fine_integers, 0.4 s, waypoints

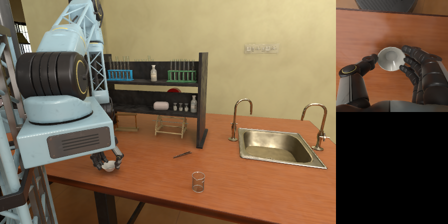R 212 314 46, 0 0 -100, -71 70 0, 68, tips 0 -49 176, 30 33 178, 0 43 178, -30 34 178. Camera 82 -606 583, 44 85 -29, 89 -46 -2
21173,31372,4597,-12072,28981,67,6834,0,-4884,17576,3034,3273,17810,0,4280,17804,-3034,3394,17792

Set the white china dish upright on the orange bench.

27123,29205,8366,-12077,28983,67,5292,0,-4156,17495,3034,2688,17711,0,3974,17781,-3034,2871,17704
